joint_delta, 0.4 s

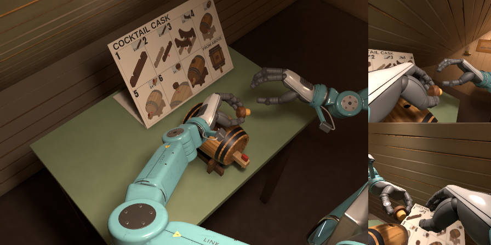R joints 26 60 -60 122 -75 -34 140, 473 -147 1001, 67 57 -48, 56 4 83, 33, tips 15 23 125, 21 71 126, 4 71 125. L joints 81 27 -106 85 14 18 116, 473 -71 980, -37 -78 -51, -80 55 -26, 25, tips 14 -25 124, 21 -66 125, 4 -64 125. Torso joints 336. Base. Camera 143 437 1705, 44 -42 -80, -68 -73 1

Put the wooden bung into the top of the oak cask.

R591484515402689716428501t500500500m500501500 L625469401513444475507485t501487497i499509497m500505498
